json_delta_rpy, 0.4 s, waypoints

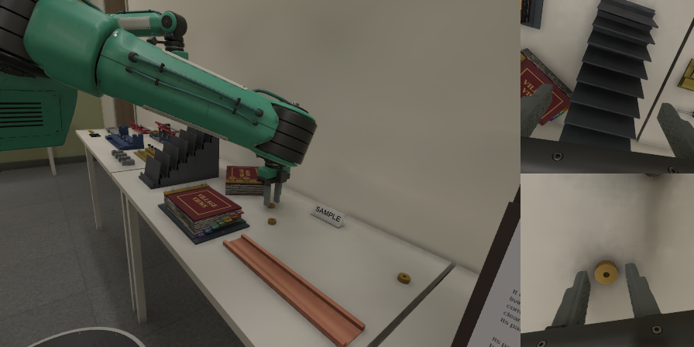R 653 -217 24, 0 0 -100, 100 -3 0, 37. L 543 198 363, 0 0 -100, 0 100 0, 110. Base. Camera 7 -773 395, 69 66 -31, 70 -71 6

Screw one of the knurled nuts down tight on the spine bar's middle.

{"right": {"position": {"x": -0.5, "y": 0.3, "z": -10.2}, "rotation": {"roll": 0.0, "pitch": -0.2, "yaw": 0.2}}, "left": {"position": {"x": 0.1, "y": -0.4, "z": 0.0}, "rotation": {"roll": 0.1, "pitch": 0.1, "yaw": 0.0}}}
